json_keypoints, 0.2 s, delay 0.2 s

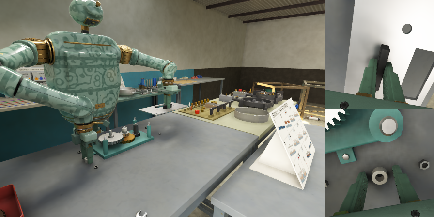R 398 -206 14, 0 -1 -100, 100 -3 0, 40. L 399 282 143, 0 0 -100, -100 3 0, 11. Base. Camera 1049 -484 399, -64 72 -26, 74 67 1
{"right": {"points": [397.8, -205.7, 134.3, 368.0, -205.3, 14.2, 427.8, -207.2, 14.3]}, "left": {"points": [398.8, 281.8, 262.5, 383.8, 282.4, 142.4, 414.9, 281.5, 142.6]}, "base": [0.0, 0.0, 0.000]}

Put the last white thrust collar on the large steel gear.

{"right": {"points": [396.8, -205.5, 134.2, 379.7, -205.7, 14.2, 413.6, -206.7, 14.2]}, "left": {"points": [398.8, 281.7, 264.4, 388.9, 282.1, 144.4, 409.2, 281.5, 144.4]}, "base": [0.1, 0.0, 0.000]}
